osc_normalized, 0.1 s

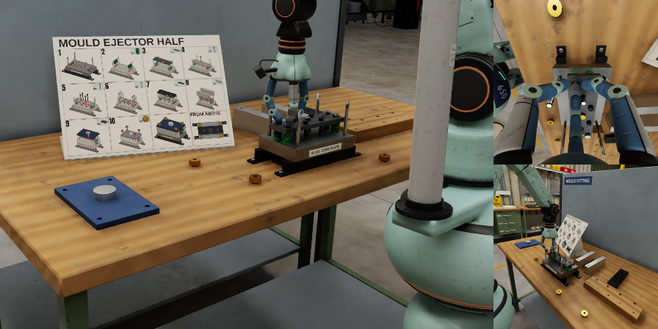R 388 89 1022, 0 0 -100, 86 -51 0, 23, tips 0 -20 147, 17 9 146, -17 10 146. Base. Camera -540 973 1380, 72 -60 -35, -63 -78 4

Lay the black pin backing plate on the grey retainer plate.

[-0.004, -0.002, 0.012, 0.000, 0.000, 0.000, 0.68, 0.000, 0.000, 0.000, 0.000, 0.000, 0.000, 0.000, 0.000, 0.000, 0.000, 0.000, 0.000]
